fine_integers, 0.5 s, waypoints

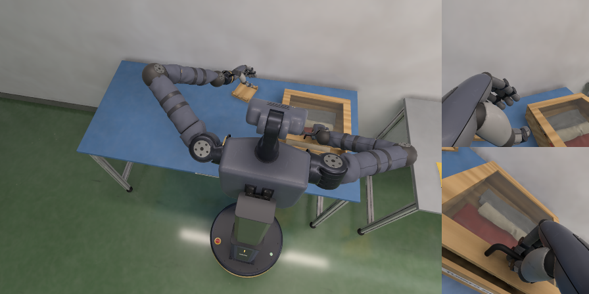R 444 -241 1041, 3 -1 -100, 100 -1 3, 0, tips 13 44 123, 20 51 126, 4 49 124, -12 47 122, -34 54 110. L 564 126 1276, 11 -69 -72, -98 2 -18, 44, tips 15 -17 124, 21 -76 125, 4 -76 125, -13 -77 122, -28 -79 109. Base. Camera -378 23 2341, 45 14 -88, 23 -97 -4
44436,-24130,104150,22148,21862,285,0,1306,4383,12280,2000,5053,12558,355,4942,12422,-1240,4679,12189,-3389,5431,11039,56397,12622,127620,17362,-19102,8821,4413,1490,-1721,12450,2097,-7637,12533,433,-7629,12533,-1261,-7655,12182,-2784,-7932,10881,0,0,0

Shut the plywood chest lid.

44138,-24151,103241,22303,21852,262,0,1693,6044,11554,2002,3951,12102,396,4669,12286,-1240,4672,12188,-3284,4921,10932,56381,12628,127630,17359,-19111,8842,4454,1498,-1676,12453,2095,-7672,12530,436,-7634,12529,-1259,-7665,12181,-2779,-7937,10878,-23,0,-3
